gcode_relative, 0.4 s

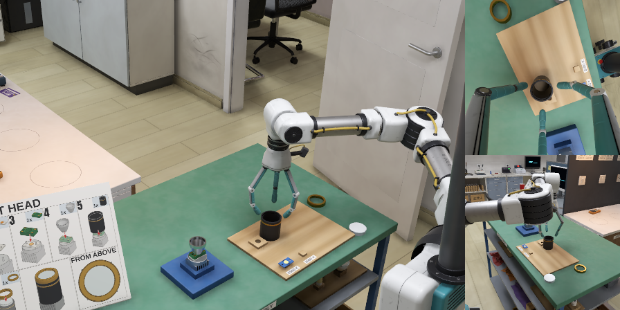R 604 -194 104, 0 0 -100, -59 80 0, 73, tips 0 -43 199, 37 21 199, -37 21 199. Base. Camera -358 993 1170, 59 -62 -51, -71 -71 4

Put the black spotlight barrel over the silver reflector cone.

G91 G1 X0.7 Y0.4 Z-6.1 A0.0 B0.0 C0.0 S73.1
